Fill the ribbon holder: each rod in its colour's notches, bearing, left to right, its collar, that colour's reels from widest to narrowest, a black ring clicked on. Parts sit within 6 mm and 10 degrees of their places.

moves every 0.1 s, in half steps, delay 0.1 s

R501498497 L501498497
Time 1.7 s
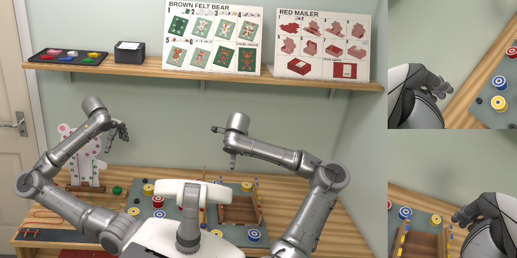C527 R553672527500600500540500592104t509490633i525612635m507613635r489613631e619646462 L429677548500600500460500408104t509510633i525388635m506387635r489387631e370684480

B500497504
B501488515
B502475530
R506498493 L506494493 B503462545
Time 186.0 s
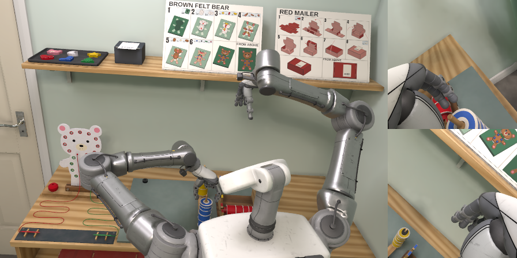C527 R553617526500600500482500598104t509490633i525612635m506613635r489613631e639604492 L527713515502600496400502497062t512488634i526409636m507410635r489456570e428658471

L432510570501474502500t501496500i500510500m500505500
L425526578500474500500t500497500i500505500m500505500
L423532580502470499500t500497500i500505500m500504500e491516493
L425532580503466501500
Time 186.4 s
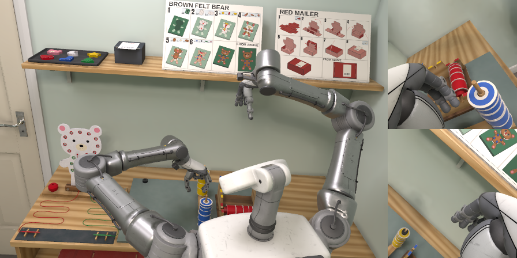C527 R553617526500600500482500598104t509490633i525612635m506613635r489613631e639604492 L515713528502600496402501479046t514480634i526419635m507418635r489456571e424659468

L425530580503464503500t500499500i500501500m500501500
L425532578503462503500t500495499i499503499m500503499r500500499
L423532580503462503500t500499500i499500500m500501500r500500501
L423534580503462503500t500498500i500501500m500501500r500500501e508514510
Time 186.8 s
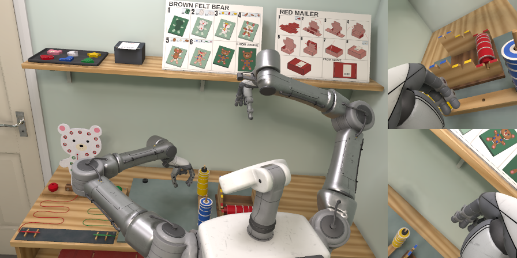C527 R553617526500600500482500598104t509490633i525612635m506613635r489613631e639604492 L499720545503600497410501456039t514477634i526422635m507422635r489456571e423662467

L425532580503460503500t500501501i501499501m500499501
L427530579503460503500
L427530579503462501500t500501500i500499500
L425530580503462503500
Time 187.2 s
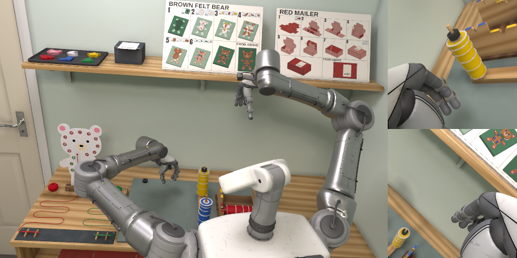C527 R553617526500600500482500598104t509490633i525612635m506613635r489613631e639604492 L484727562502600498426500433039t514476634i526422636m507422636r489456572e425665469

L426532581503464503500e533520530
L428532581503466503500
L428532581503470503500
L429534578503474503500
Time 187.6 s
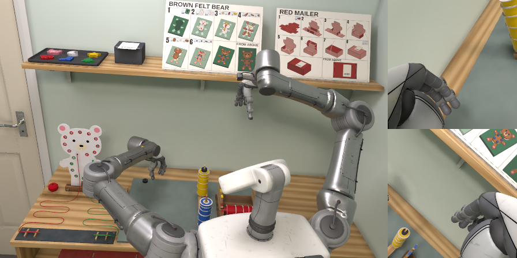C527 R553617526500600500482500598104t509490633i525612635m506613635r489613631e639604492 L468734579502600499445500417039t514477634i526422635m507422636r489456572e431670475

L430538576503474503500
L441540565503474503500
L467544536503478503500
L490538512503486503500
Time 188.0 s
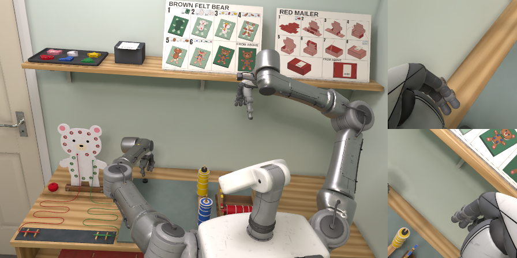C527 R553617526500600500482500598104t509490633i525612635m506613635r489613631e639604492 L454742595502600500461501408039t514477634i526422635m507422636r489456572e446677485

L499522498
hold
hold
hold
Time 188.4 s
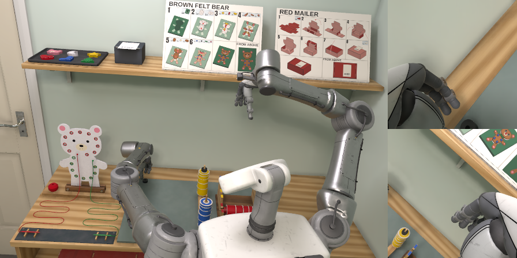C527 R553617526500600500482500598104t509490633i525612635m506613635r489613631e639604492 L452747597501600501467501406039t514477634i526422635m507422636r489456572e449681487

hold
hold
L503496492
L505496492
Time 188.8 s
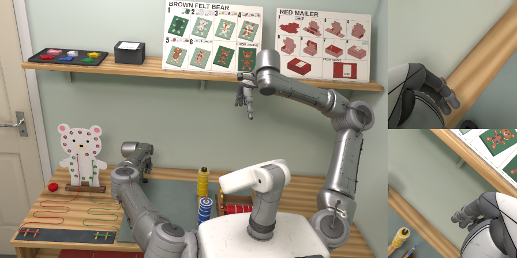C527 R553617526500600500482500598104t509490633i525612635m506613635r489613631e639604492 L452747597501600501467501406039t514477634i526422635m507422636r489456572e449681487

hold
hold
hold
L502514495
L504532494t500498500i500501500m500503500
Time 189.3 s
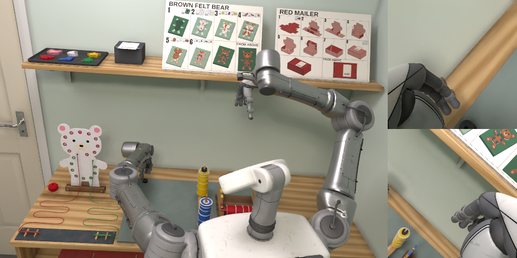C527 R553617526500600500482500598104t509490633i525612635m506613635r489613631e639604492 L452747596501600501467501406039t514477634i526422635m507422636r489456572e448681486

L504540494t501495500i500505500m500506499e532522511
L504532494t501492500i500508500
L502516495t501496500i500505500m500505500
L504506494t501497500i500505500m500504500
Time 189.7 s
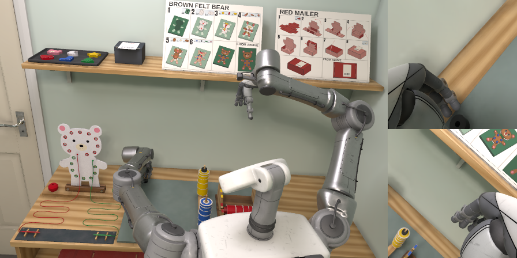C527 R553617526500600500482500598104t509490633i525612635m506613635r489613631e639604492 L453755596501600501467501406030t515472634i526426635m507427635r489456572e451684487

Lt501497500i500504500m500504500
Lt501496500
Lt500499500i500501500m500501500
Lt500494498i500502499m500502499r500500499
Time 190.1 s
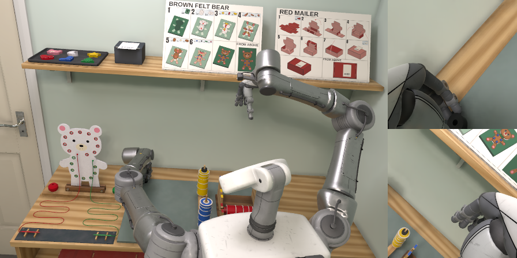C527 R553617526500600500482500598104t509490633i525612635m506613635r489613631e639604492 L453755596500600501467501406023t515470634i526432635m507431635r489456572e452685487

L502496495t501489497i499505498m500505498r500500497
L502472495t501485496i499506498m499506497
L503444492500502500500t501487497r500500497
L517420477500512500500t501488497m500506498r500500497
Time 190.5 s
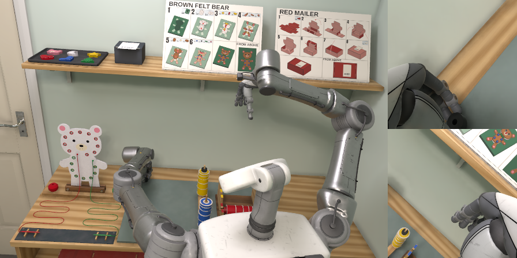C527 R553617526500600500482500598104t509490633i525612635m506613635r489613631e639604492 L453752596501600501467501406020t516468634i526433635m507432635r489456569e451684487

L537414456502522499500t500488497r500500497
L553420437502524499500t500488497r500500497e426448457
L564432425500524500500t500488497r500499497e436446456
Re498502505 L570436420497526499500t500488497r500499497
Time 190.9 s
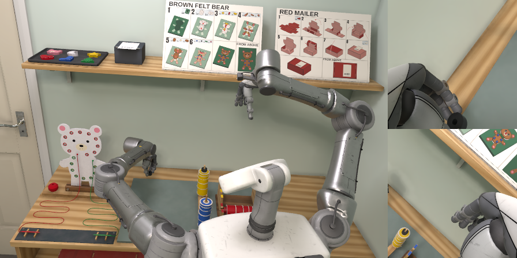C527 R553617526500600500482500598104t509490633i525612635m506613635r489613631e639604492 L460737587500600502454502411020t516468634i526433635m507432635r489456565e437674480

L573438421499530498500t500488497r500499497
L574444419497532499500t500488497e470470473
L573440421497534499500t500488497r500499498e478462476
L575440420497534499500t500488497
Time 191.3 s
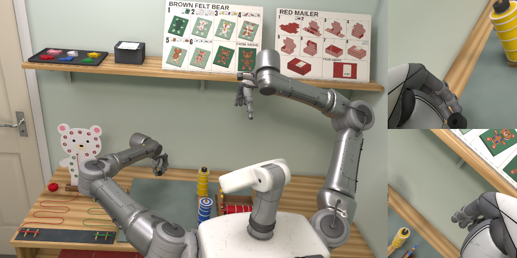C527 R553617526500600500482500598104t509490633i525612635m506613635r489613631e639604492 L475725571500600502437501422020t516468634i526433635m507432635r489455562e427665471

L575440420499536498500t500488497r500499499
L573438421499536498500t500488497
L573442421497536499500t500488497m499507498
L573440421497536499500t500488497e500472496
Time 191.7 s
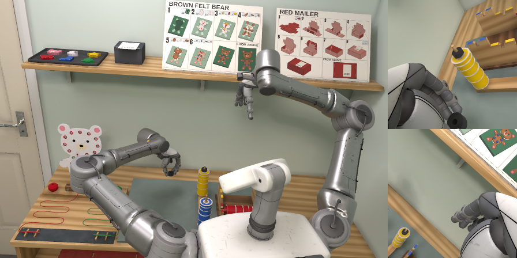C527 R553617526500600500482500598104t509490633i525612635m506613635r489613631e639604492 L489713556501600502420502440020t516468634i526433635m507432635r489454560e422658466

L573440421497534499500t500488497e504470499
L575442420497530499500t500488497e507470502
L577446420497528499500t500488497
L578452417497528499500t500488497
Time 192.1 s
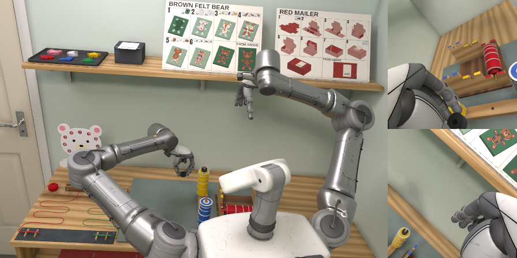C527 R553617526500600500482500598104t509490633i525612635m506613635r489613631e639604492 L503702540501600501409501459020t516468634i526433635m506432635r489454560e422652464

L579462415499530498500t500488497
L581482414499528498500t499488497
L578498417497524499500t499488497e517492517
L566506430497514499500t499488497
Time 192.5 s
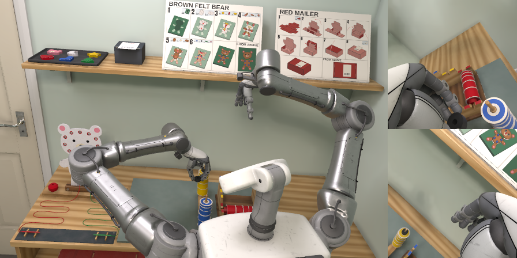C527 R553617526500600500482500598104t509490633i525612635m506613635r489613631e639604492 L519696522501600501403502477020t515468634i526433635m506432635r489454560e423649465

L549506447t499488497
L527504470t499488496
Lt499488496
Lt499488497
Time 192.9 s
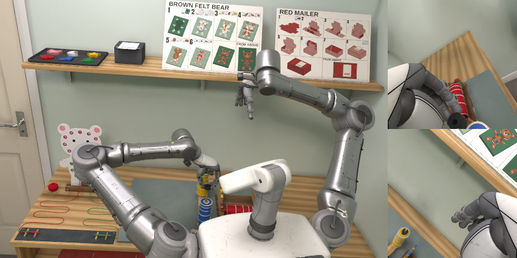C527 R554617526500600500482500598104t509490633i525612635m506613635r489613631e639604492 L527698514501600500402501481020t516468634i526433635m506432635r489454560e426647467

Lt499488497
Lt499488497
Lt499488497
Lt499488497
L500500500t498488497
Lt498488497
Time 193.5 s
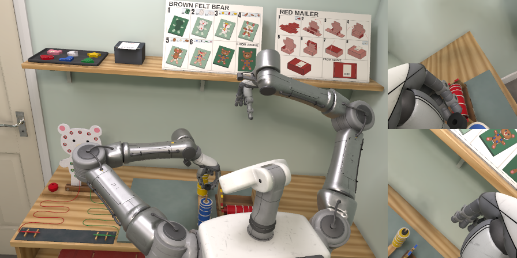C527 R553617526500600500482500598104t509490633i525612635m506613635r489613631e639604492 L527698514502600500402502481020t516468634i526433635m506432635r489454560e426647467

Lt498488497
L499498498t498488496m500506497
Lt498488496
L501506497503500501500t498488497
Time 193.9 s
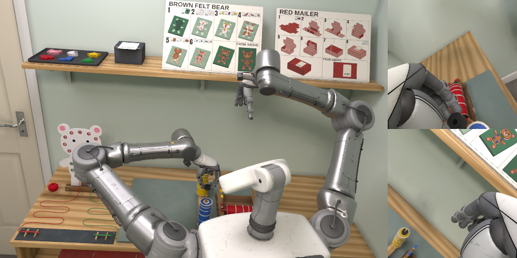C527 R553617526500600500482500598104t509490633i525612635m506613635r489613631e639604492 L527698514502600500402502481020t515468634i526433635m506432635r489454560e426647467

L501520497505500502500t498488497
L500530496505500502500t498488497
L500532496504502500500t498488497
L501528497t498488497
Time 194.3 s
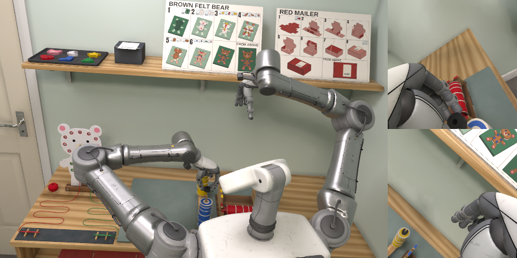C527 R553617526500600500482500598104t509490633i525612635m506613635r489613631e639604492 L527701514501600503402501481020t515468634i526433635m506432635r489454560e425649467

L501522497t498488497
L501516497t498488497
L501512497t497488497
L501508497t497488496
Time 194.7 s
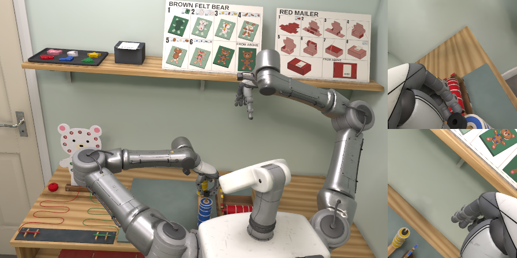C527 R553617526500600500482500598104t509490633i525612635m506613635r489613631e639604492 L527706514501600503402502482020t515468634i526433635m506432635r489454560e425652467

Lt497488496
Lt497488496
Lt497488497
Lt497488497
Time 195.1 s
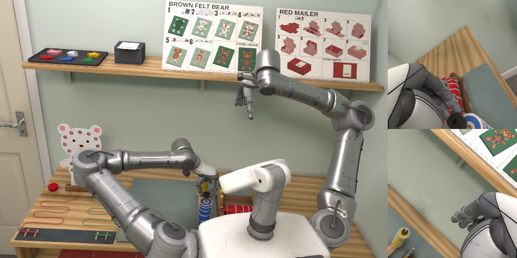C527 R553617526500600500482500598104t509490633i525612635m506613635r489613631e639604492 L527708514501600503402502482020t516468634i526433635m506432635r489454560e425653467

L502504499t498480494i499509498m500510496
L502516499t499475491i498511497m500512495
L501526497t499475491i498512496
L499530498t499475491m499513495
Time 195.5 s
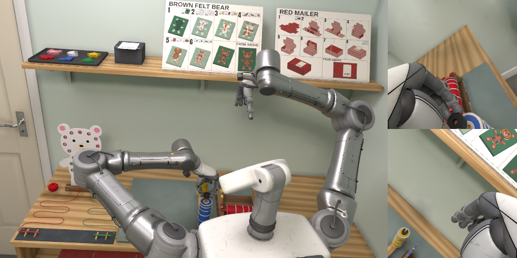C527 R553617526500600500482500598104t509490633i525612635m506613635r489613631e639604492 L527709514501600503402502482019t516468634i526433635m507432635r489454560e425654468

L499522498t499488497i499506499m500507498
Lt500501500i500500501m501500500
Li500499500m500499500
hold
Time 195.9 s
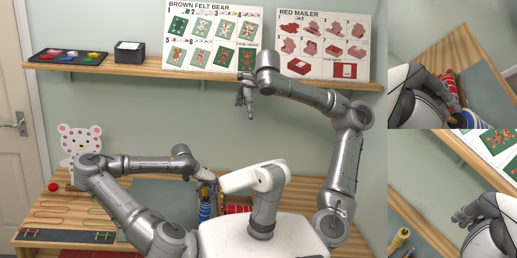C527 R553617526500600500482500598104t509490633i525612635m506613635r489613631e639604492 L527714514501600503402502482020t515469634i526433636m507432635r489454560e425657468

L501500497t500500499i500499499m500499499
Lt500501500i500499500
Lt500502500i500497500m500497500
hold
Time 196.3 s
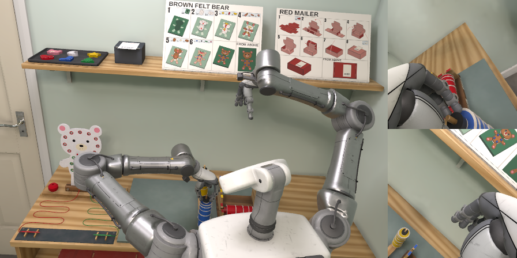C527 R553617526500600500482500598104t509490633i525612635m506613635r489613631e639604492 L527714514501600503402502482024t515470633i526431635m507430634r489454560e425657468

L499490498498500501500i500498500m500498500r500500501e503488501
L497476499496500500500i500498500m500499500r500502505
L497472499495500498500t500498501i499504500m500503501r500503511
L499484498t500497501
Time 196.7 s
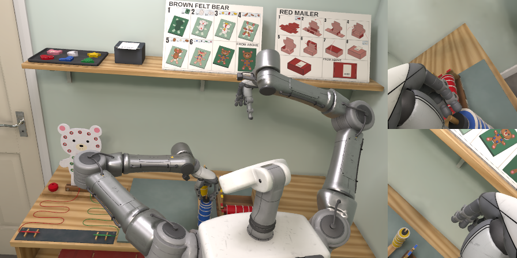C527 R553617526500600500482500598104t509490633i525612635m506613635r489613631e639604492 L527712514501600502402501482028t515471634i526428635m507427635r489455562e425654468

L499494498498500501500t501496500i500505500m500505500
Lt501495500i500503500m500505500
Lt500497499m500502499
Lt501488497i499505498m500505498r500499498
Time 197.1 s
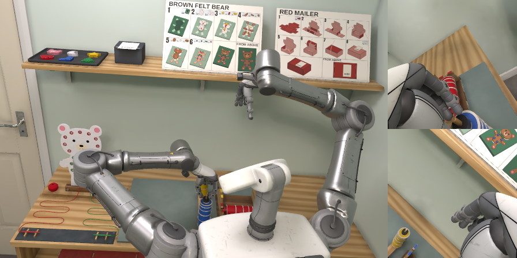C527 R553617526500600500482500598104t509490633i525612635m506613635r489613631e639604492 L526710514501600500402501482018t516467634i526434635m507433635r489457571e425654468

Lt500499500i500501500m500501500r500499500
Lt500497499i500502499m500502499
Lt500489496i499506498m500506497r500500498
Lt499502501i500499501m500499501r500501500
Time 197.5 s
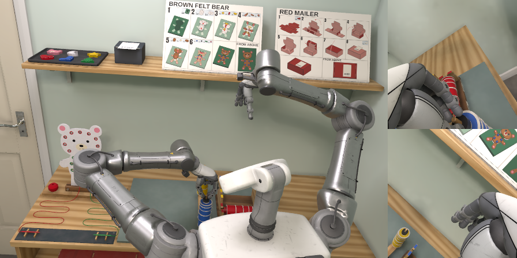C527 R553617526500600500482500598104t509490633i525612635m506613635r489613631e639604492 L526710514501600500402501482010t517462633i525436635m507436635r489456571e425653468

L502506499t499497499i500501500m500502500r500500499
L501516497t500492498i500503499m500504499r500500497
L501526497t499505502i501497501m500497501r500500501
L501530497t498508503m500495502
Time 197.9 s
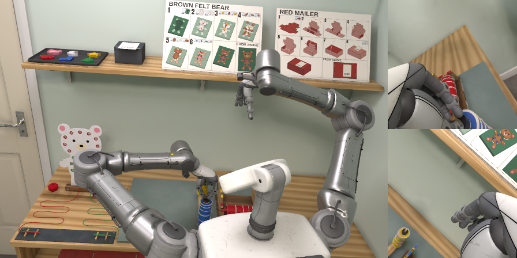C527 R553617526500600500482500598104t509490633i525612635m506613635r489613631e639604492 L527711514501600500402501482001t518457632i525439634m507439633r489456569e425654468

L499534498t498511503i501494502m500494502
L499534498t498512503i501492503m500494503
L497528499t497513504i501491503m500494503
L499518498t497515504i501489503m500493503
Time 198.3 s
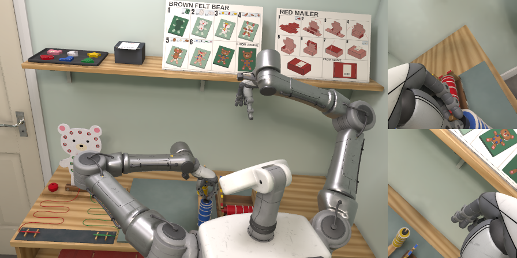C527 R553616525500600500482500598104t509490633i525612635m506613635r489613631e639604492 L527712514502600501402502482002t518457632i525440633m507438633r489456571e425655468

L499510498t496520504i501484503m500488503
L499502498t497519502i501480503m500484503
L499498496t499507499i501477502m500482502
L500494496i501479500m500484501
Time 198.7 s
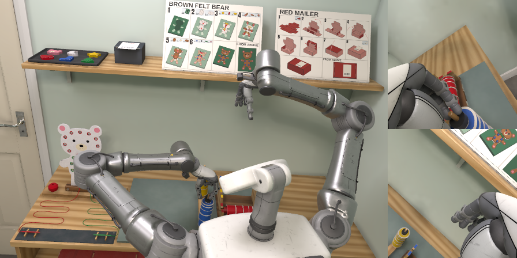C527 R553617526500600500482500598104t509490633i525612635m506613635r489613631e639604492 L527711514502600500402502482031t514475636i525430636m506428636r489456571e425655468

L501490497i500492499m501487500
L501488497i500506499m500499499
L501490497i500510500m500507499
Li500508500m500509500
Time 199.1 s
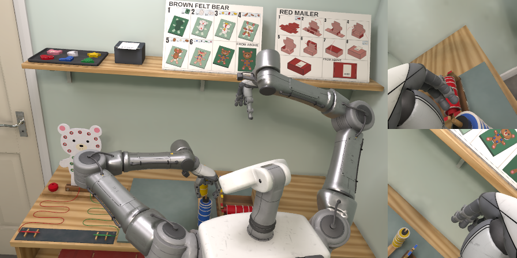C527 R553617526500600500482500598104t509490633i525612635m506613635r489613631e639604492 L526710514501600500402501482048t514477635i526414636m507413636r489456571e425654468

Lm500506500
hold
L501498497
hold
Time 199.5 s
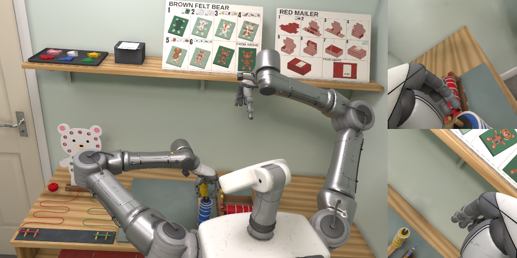C527 R553617526500600500482500598104t509490633i525612635m506613635r489613631e639604492 L526709514501600500402501482040t514477635i526422636m507422636r489456571e425654468

hold
L499484498499496498500
L499464498497494497500
L497460508493486494500t500503500i500496500m500496500e497480493
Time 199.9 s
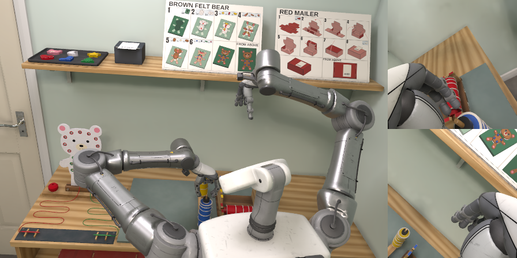C527 R553617526500600500482500598104t509490633i525612635m506613635r489613631e639604492 L526707514502600500402502480039t514477635i526422636m507422636r489456571e425653468

L493474520488478490500t499507500i500493500m500493500
L486492537484470485500t499509500i500490500m500490500
L481506552485468482500t498510500i500490500m500490500
L478512555484470480500t498510500i500491500m500491500
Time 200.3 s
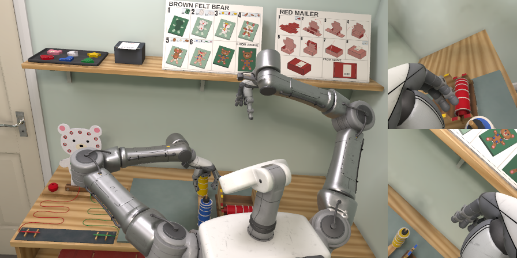C527 R554617526500600500482500598104t509490633i525612635m506613635r489613631e639604492 L525703519511599492407507464056t513485635i526413636m507413636r489456571e424651466

L480514550484470480500
L481512546484470480500t500503499
L483512545486472480500
L483512545485472478500e495528498
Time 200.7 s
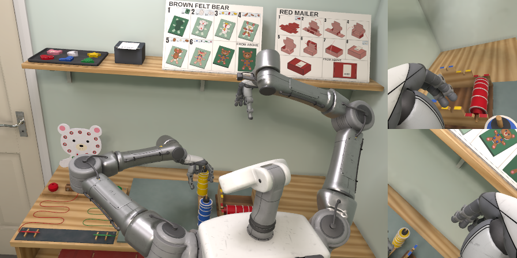C527 R553617526500600500482500598104t509490633i525612635m506613635r489613631e639604492 L521706530527595484418514444071t512492634i526406636m507406636r489456571e422657465

L483512545485472478500e498526501
L481512546485474476500e497530499
L481514546486474475500
L481514546486476473500
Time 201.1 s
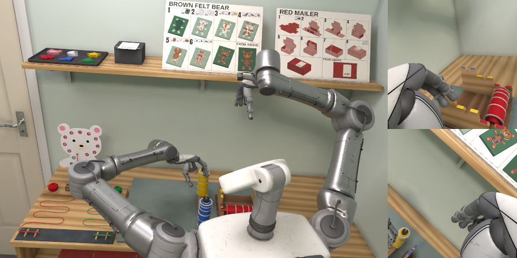C527 R553617526500600500482500598104t509490633i525612635m506613635r489613631e639604492 L518708540546587480433519428071t512492634i526406636m507406636r489456571e421663465

L483514545486476473500
L482514548485478471500
L482516548485480471500
L482518548482482470500
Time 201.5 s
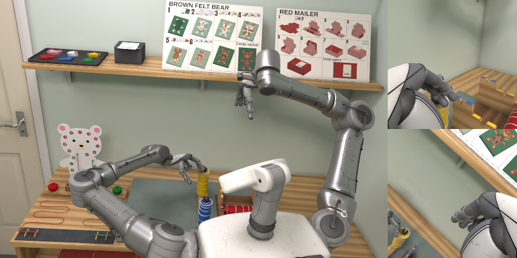C527 R553617526500600500482500598104t509490633i525612635m506613635r489613631e639604492 L515711550565573480450522416071t512492634i526406636m507406636r489456571e421672465

L480518550482484470500
L479518553482486468500
L480518555482488468500e540564528
L481520556482490468500e549556533
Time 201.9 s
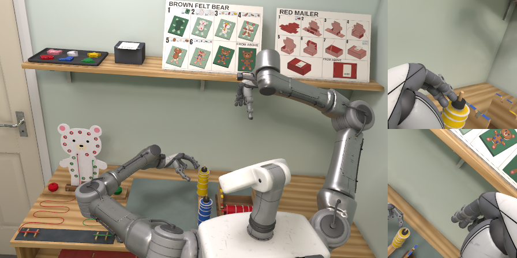C527 R553617526500600500482500598104t509490633i525612635m506613635r489613631e639604492 L511714561581555479464519409071t512492634i526406636m507406636r489456571e425685468

L483522558480494469500
L489528551478496470500
L497538542477500468500
L507552525476502471500
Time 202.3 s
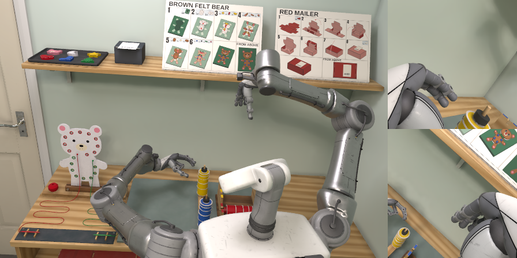C527 R553617526500600500482500598104t509490633i525612635m506613635r489613631e639604492 L509718572592532476470512405071t512492634i526406636m507406636r489456571e436696474

L521564509475504473500e589552537
L525564499479506478500
L527556492483506483500
L518532491490504491500
